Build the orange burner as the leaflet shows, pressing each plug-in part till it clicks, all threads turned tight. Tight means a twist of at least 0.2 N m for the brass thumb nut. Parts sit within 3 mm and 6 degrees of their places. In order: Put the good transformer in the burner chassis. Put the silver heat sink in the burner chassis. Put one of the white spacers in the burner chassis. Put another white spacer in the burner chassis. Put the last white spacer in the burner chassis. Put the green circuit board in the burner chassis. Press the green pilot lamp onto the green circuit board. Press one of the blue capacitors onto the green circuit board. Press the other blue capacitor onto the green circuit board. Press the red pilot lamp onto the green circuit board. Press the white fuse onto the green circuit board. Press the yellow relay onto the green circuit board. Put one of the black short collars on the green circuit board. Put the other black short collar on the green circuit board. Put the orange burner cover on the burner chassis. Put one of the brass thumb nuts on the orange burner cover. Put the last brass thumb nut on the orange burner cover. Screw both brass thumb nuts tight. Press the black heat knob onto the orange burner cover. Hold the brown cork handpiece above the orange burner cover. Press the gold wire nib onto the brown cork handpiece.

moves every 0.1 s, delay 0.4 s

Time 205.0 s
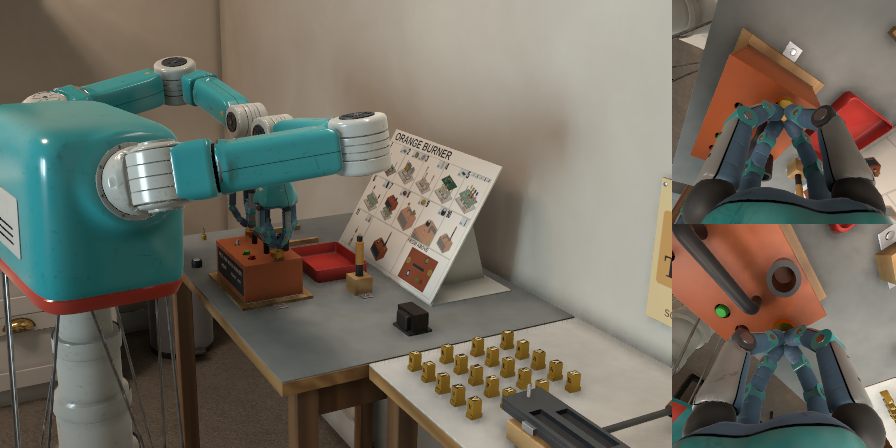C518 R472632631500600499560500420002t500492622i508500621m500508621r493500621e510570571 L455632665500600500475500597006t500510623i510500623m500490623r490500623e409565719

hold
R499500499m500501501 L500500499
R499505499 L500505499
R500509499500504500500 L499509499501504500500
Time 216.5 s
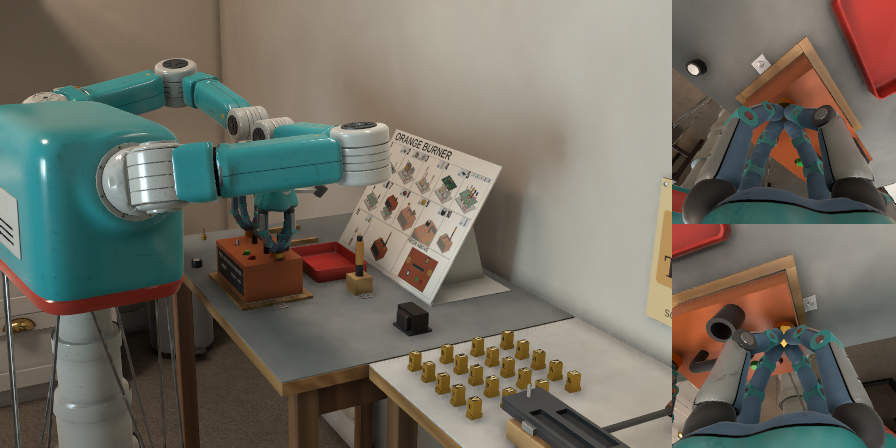C518 R472634631499600499472499404006t500490623i510500623m500510623r490500623e511574571 L455634665499600500562500579006t500510623i510500623m500491623r490500623e410566719

R500499500500459500500 L500499499500459500500
R500499499500483499500 L499499499500483500500
hold
R499499499500500500500
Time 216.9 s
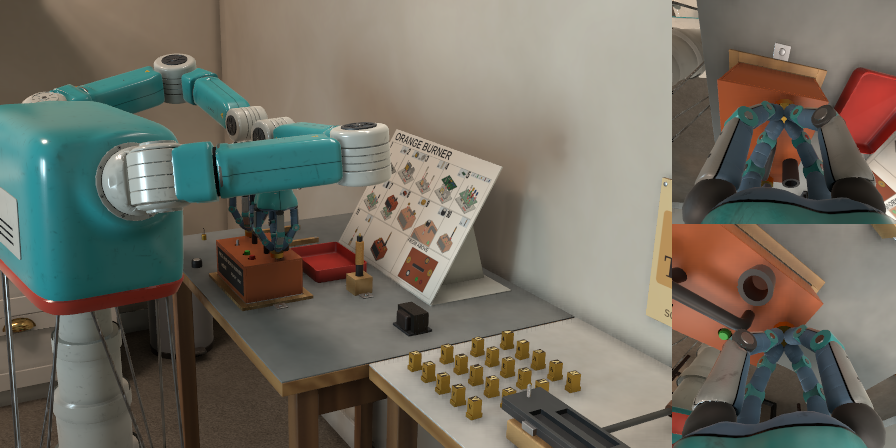C518 R472634631499600499547500412006t500490623i510500623m500510623r490500623e511574570 L455634665500600500490500599006t500510623i510500623m500491623r490500623e410563718

hold
R499502500 L499503500
R499507500 L499508500
R499507500500515500500 L499508499500515500500
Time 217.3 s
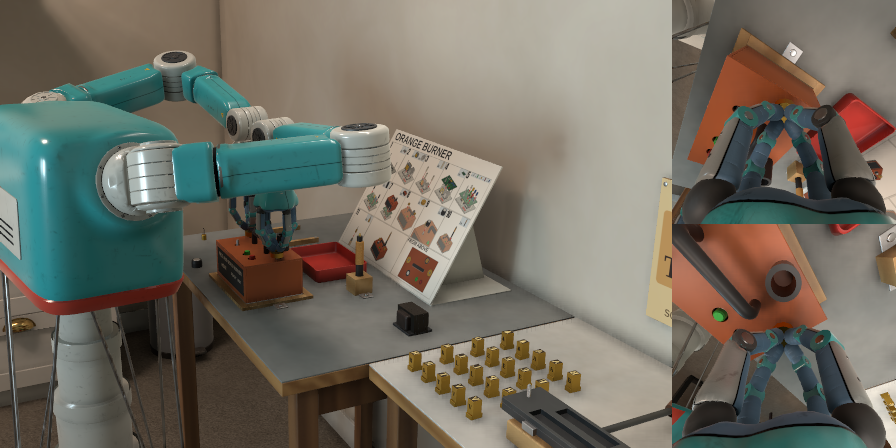C518 R472634631500600499560500420006t500490623i510500623m500510623r490500623e511575571 L455634665500600500475500597006t500510623i510500623m500491623r490500623e410562718

R500506499500536500500 L500508499500536501500
R500506499500548501500 L500508499500548501500
R500506499500552501500 L500508499500552501500
R499505499499552501500e500500501 L500507499500552501500m500499501
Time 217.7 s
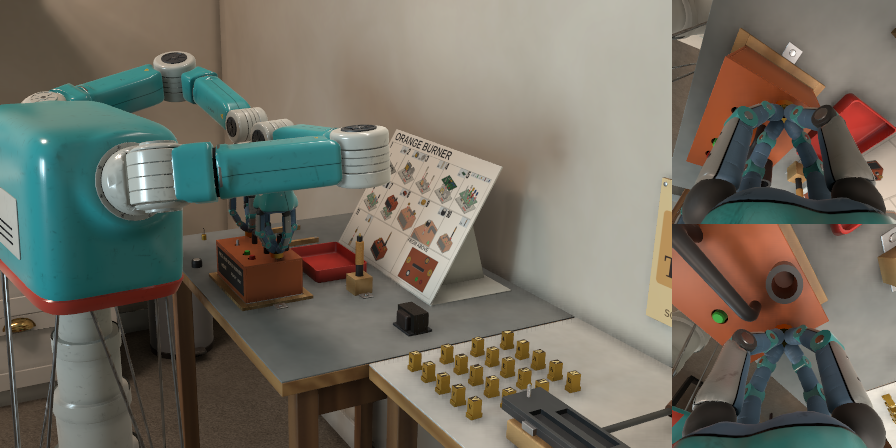C518 R472635631500600500546500411006t500491623i510500623m500510623r491500623e511575571 L455634665500600501491499600006t500510623i509500623m500491623r491500623e410563718

R499505499499552501500i500500501m500499501r499500501 L499507499499552501500i501500501r499500501
R499505499500552500500 L499507499499552501500
R499505499500552500500 L499507499500552501500
R499506500500552501500t500499501i500500501m500500501 L499507499500552501500t500500501e502506499
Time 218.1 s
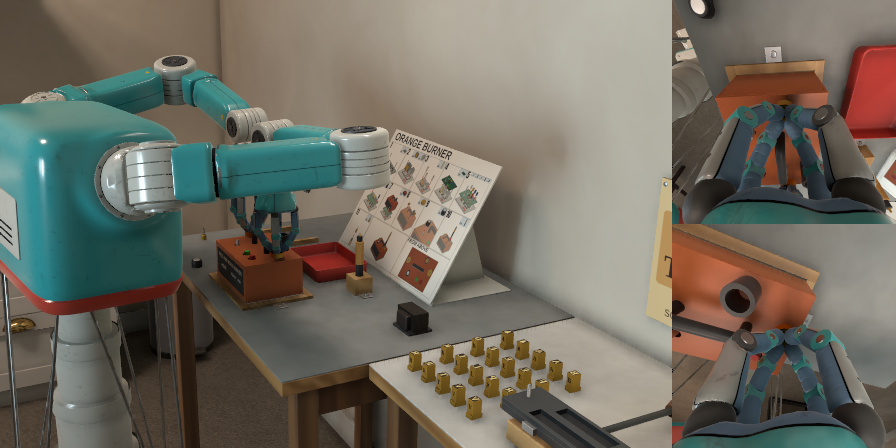C518 R472635631500600500481500402005t500491623i510500623m500510623r491500623e511575570 L455635665500600501554499584005t500510623i509500623m500491623r491500623e410565718

R499506500500551501500 L499507499499552501500e501506500
R499506500500552501500r498500501 L499507499499552501500e500508502
R499506500500552501500m500501501 L498507499500552501500e500508502
R499506500500551501500 L498507499500552501500e501506500
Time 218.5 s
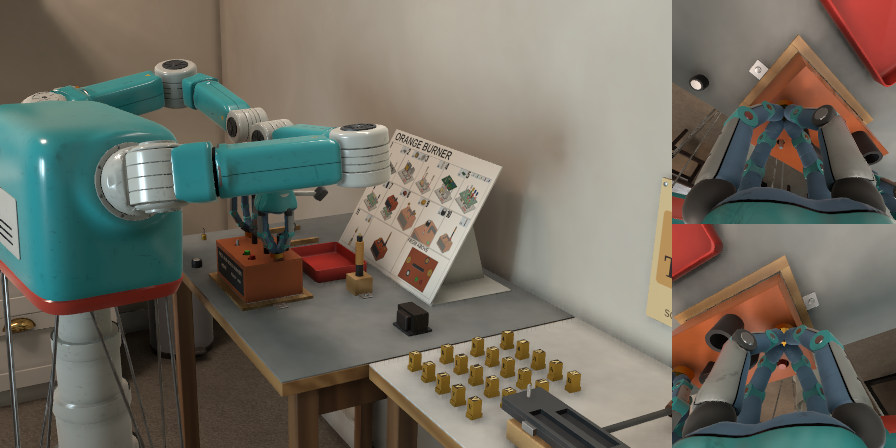C518 R472635631500600500418500443005t500491623i510500623m500509623r491500623e511575571 L456635665500600501597500523005t500510623i509500623m500491623r491500623e410567719

R499506500500551500500 L498507500500552501500
R499502500500537500500 L498503500500537501500r498500501
R499497500 L498498500m500498501
R499496500500489501500t500499500 L498496500500489501500t500501500
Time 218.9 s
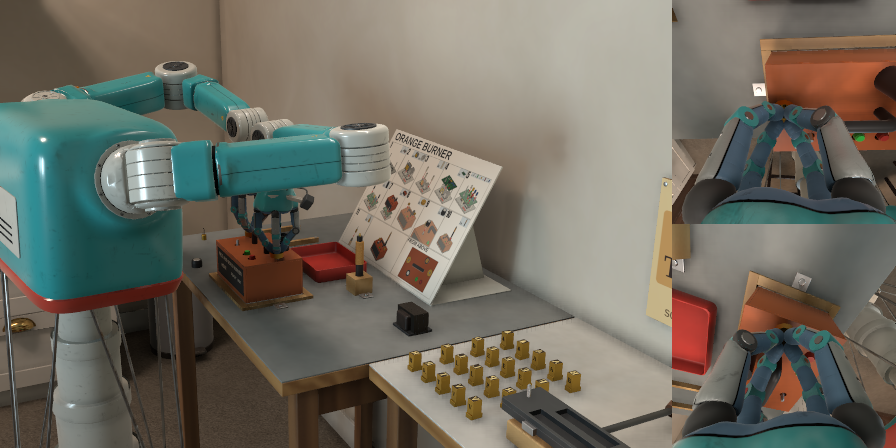C518 R472635631500600500401500516005t500491623i509500623m500509623r491500623e511575570 L456635665501600501585500448005t500509623i509500623m500491623r491500623e410568719

R499496500500465500500m500501500 L498497499500465500500m500499500
R499498499500453500500i500500499r501500499 L499498499500453500500m500501500r501500500
R500499500500449500500t500501499m500500499 L500499499500449500500
R500499500500449500500t500501500e500499500 L500499500500449500500
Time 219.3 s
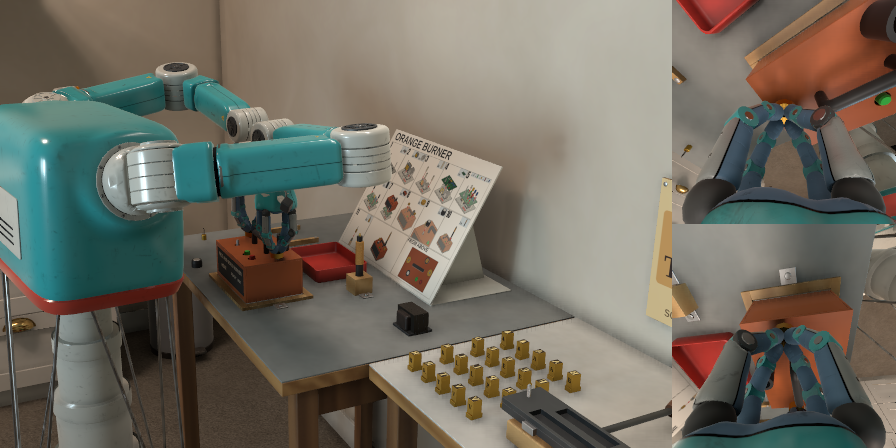C518 R472634631500600500405500532006t500490624i510500624m500510624r489500624e511574571 L455634665500600500576500435007t500510624i510500624m500489624r489500624e410568719

R499499499500449500500 L499499500500449500500
R499499499500449500500 L499498500500449500500
R499499499500449500500 L499498499500449500500
R499499500500449500500 L500499499500449500500
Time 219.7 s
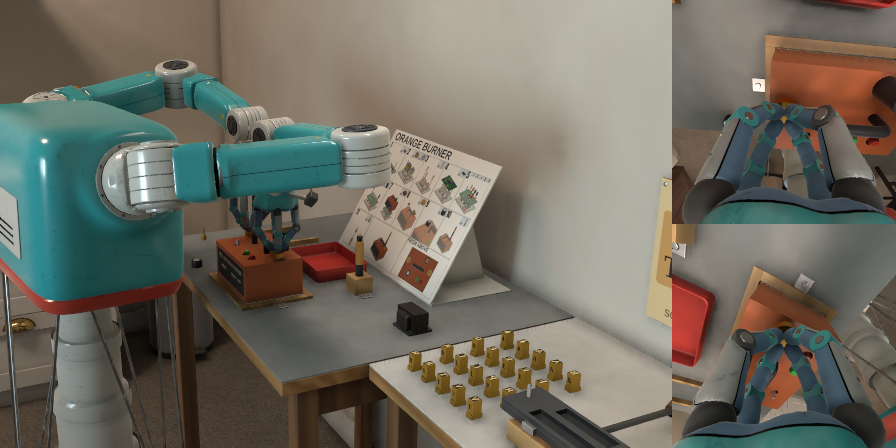C518 R472634631500600500406499466006t500490623i510500623m500510623r491500623e511575571 L455634665500600500600500496007t500510623i510500624m500490624r490500624e410567719

R499499500500449500500 L499499499500449500500e500493498
R499499500500449500500 L499499500500449500500
R499499499500449500500 L499499500501449500500
R500499499500449500500e500497499 L499499500500449500500
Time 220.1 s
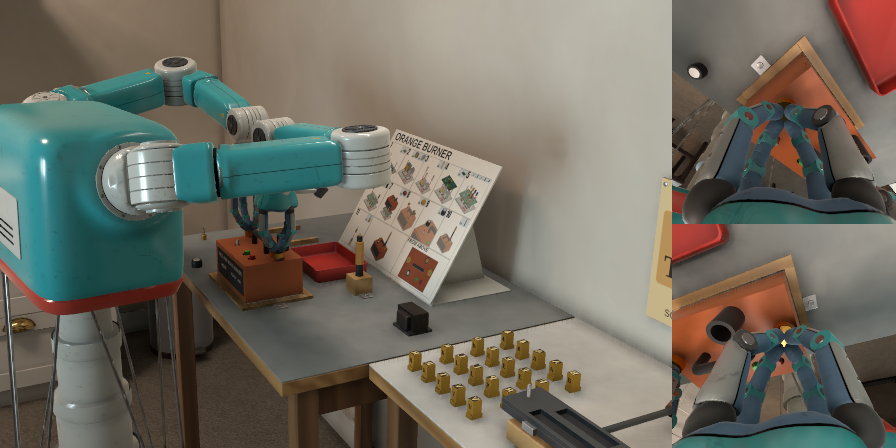C518 R472634631499600499456499410006t500491623i510500623m500510623r491500623e511575571 L455634665500600500574500567006t500510623i510500624m500490624r490500624e410565719

R500499499500449500500 L500499499500450500500
R499502500501465500500 L500503499500465500500
R499508500500486500500 L499509499500485500500
R500507500500512500500 L499508500500512500500
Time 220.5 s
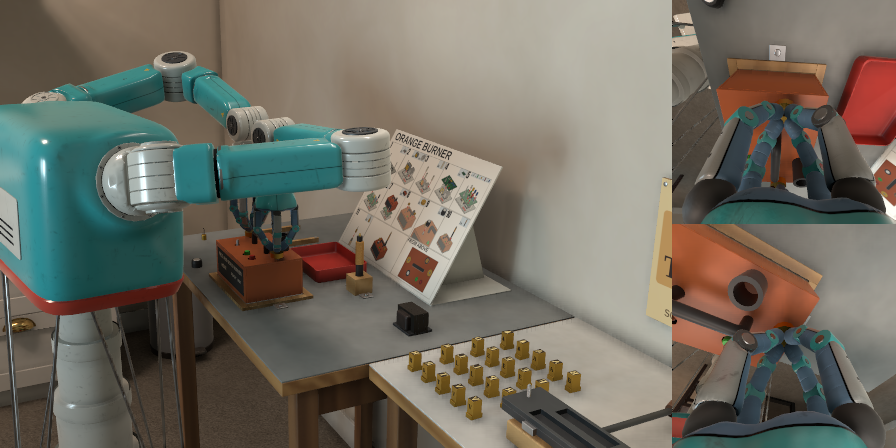C518 R472634631499600499532499405006t500491623i510500623m500510623r491500623e511576571 L455634665500600500506500600006t500510623i510500624m500490624r490500624e410562718

R500506499500536500500t500499500 L499508500500536500500m500499500r499500500
R500505499500548500500 L499508500500549501500t500499500
R500505499499552500500t500498501i500500501m500500501r499500501 L499508500500552501500
R500505499499553501500 L499508500500552501500
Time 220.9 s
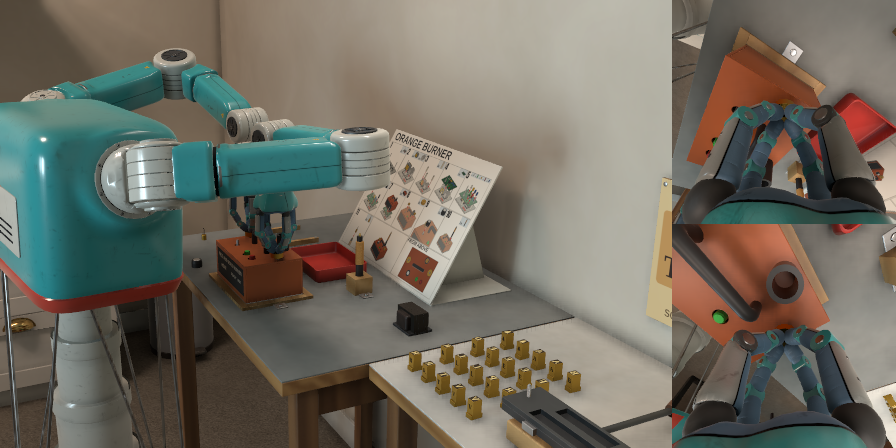C518 R472635631500600500553500415005t500492623i510500623m500510623r491500623e511576571 L455634665500600500483500599006t500510623i510500623m500491623r491500623e410562718

R500505499500552501500 L499508500500552501500i499500500
R500505499500552501500t500498501e500501500 L499508500500553501500i499500500
R499505499500552501500r499500501 L499508500500553501500i499500500
R499505499499552501500t500498501i501500501 L499508500500552501500i500500501e501506500
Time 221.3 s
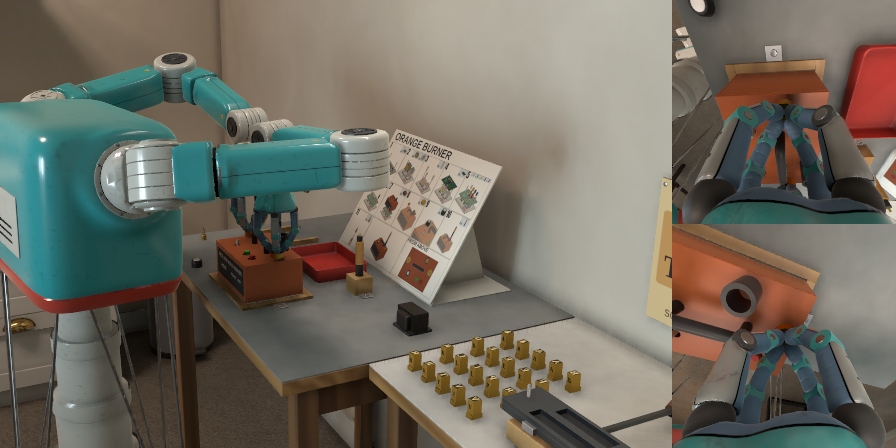C518 R472635632500600500482500402005t500491623i509500623m500510623r491500623e511577571 L455635665500600500554500584006t500510623i510500623m500491623r491500623e410564718

R499505499499552500500 L499507500499552501500i501500500
R499505499500553500500t500498501m500501501r498500501 L499507500499553501500i501500500
R499505499500553501500 L499507500500553501500
R499505500500552501500 L499507500500552501500
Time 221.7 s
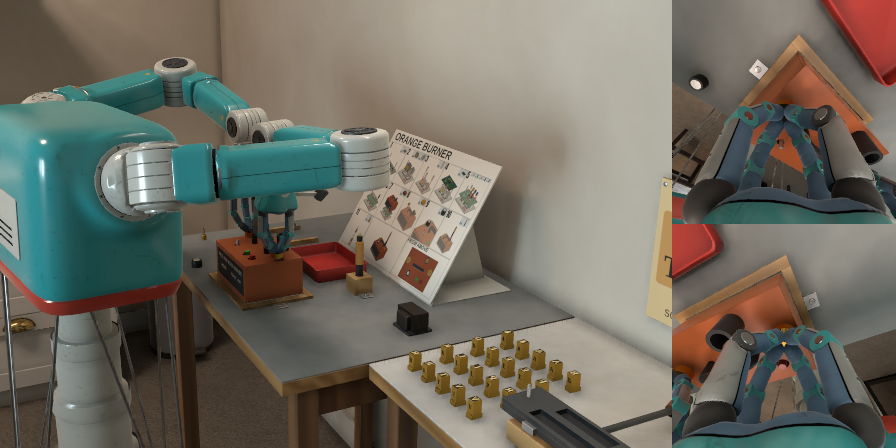C518 R472635631500600500413500450005t500491623i509500623m500509623r491500623e511576570 L456635665500600501599500514006t500509623i509500623m500490623r491500623e410566718

R499505500500551501500t500498501m500502501 L499507500500552501500
R499505500500537501500i502500501 L498507500500537501500r498500501
R499505500500517500500 L498507500500517501500
Lt500501500m500500501
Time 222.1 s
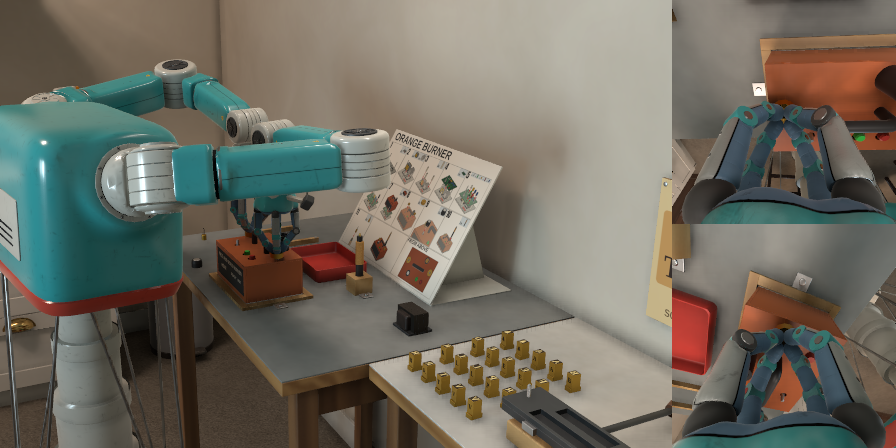C518 R472635631500600500403500525005t500491623i509500623m500509623r491500623e511577570 L456635665500600500581500441006t500509623i510500623m500490623r491500623e410568719

Rr497500501
hold
R499502500t500497501m500503501 L499503500t500501501
R499497500500500501500 L499498500500500501500
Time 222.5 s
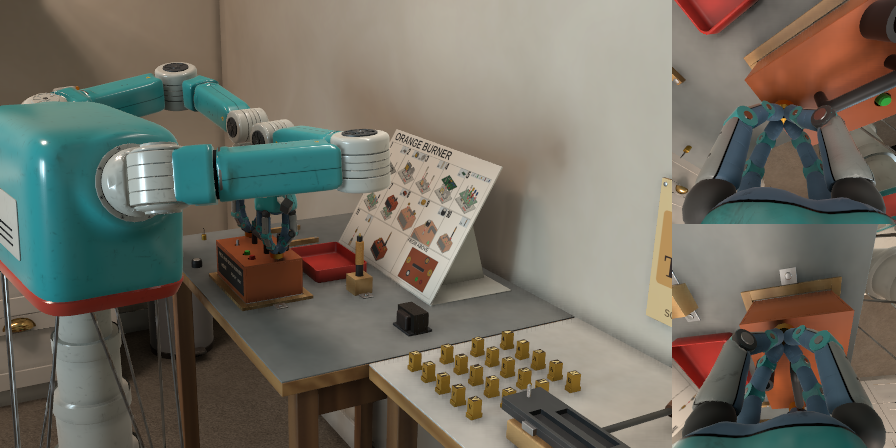C518 R472635631501600500412501547005t500491623i509500623m500509623r491500623e511577570 L456635665500600500564500423006t500509623i510500623m500490623r491500623e410569719

R499495500500485501500i503500501m500503501 L499496500500485500500t500500501
R499496500500465500500t500500501i501500500m500501500r500500501e500497500 L499496499500465499500r499500500
R499498499500453500500t500502500i499500500m500499500r501500500e500497500 L499498499500453500500r501500500e500493499
R500499499500450500500t500502499r502500499 L499499500500450500500t500500499m500500499
R500499500500449500500 L499498499500449500500
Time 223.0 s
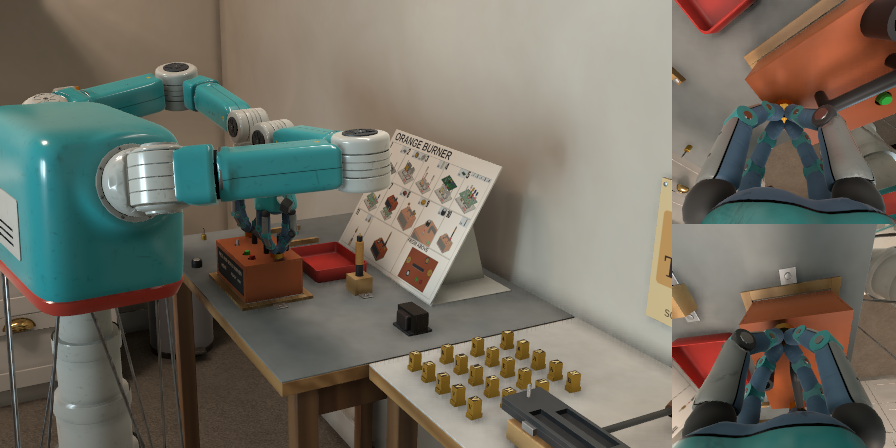C518 R472634631500600500410500544009t500488624i510500624m500511623r489500624e511577570 L456634665499600500567501426007t500510623i510500623m500490624r490500623e410568719

R499499500500449500500 L499499499500449500500
R499499500500449500500 L499499500500449500500
R499499499500449499500 L499499500500449500500
R499499499500449499500 L499499500501449500500
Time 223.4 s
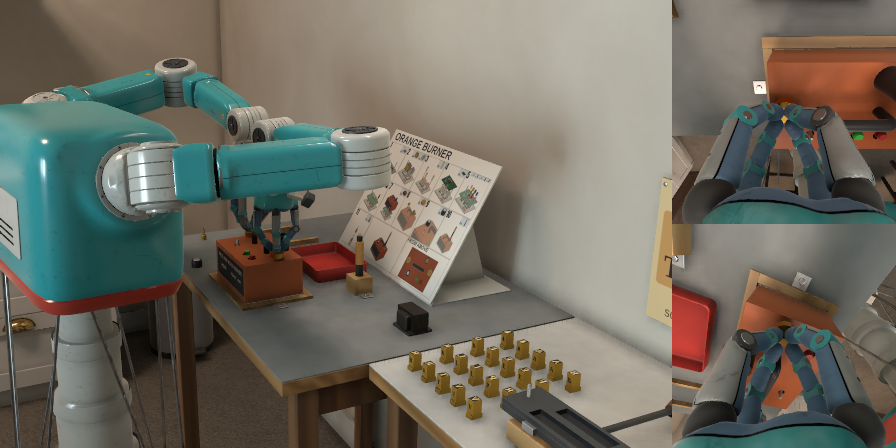C518 R472634631499600500403499476007t500490624i510500624m500510624r490500624e511576570 L455634665500600500599500486006t500510623i510500623m500490623r490500624e410565719

R499499499500449500500 L500499499501449500500
R500499499500449500500 L500499499500449500500
R500499499500449500500 L499499499500449500500e500491497
R499499500500449500500 L499499500500449499500
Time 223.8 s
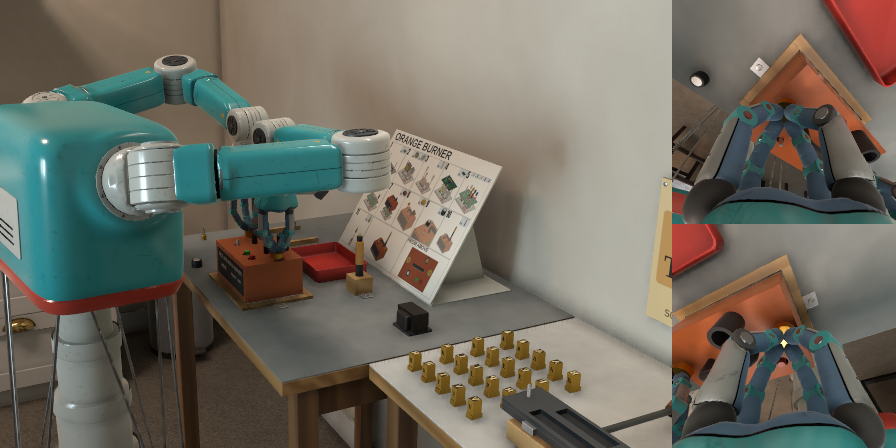C518 R472634631500600500448500415007t500490623i510500624m500510624r490500623e511577571 L455634665499600500581500559007t500510623i510500623m500490623r490500623e410564718

R499499500500450500500e499498502 L499499499500450499500
R499503500500464500500 L499503500500464500500
R499508499 L499508500
R500507499500512500500 L500508499500512500500
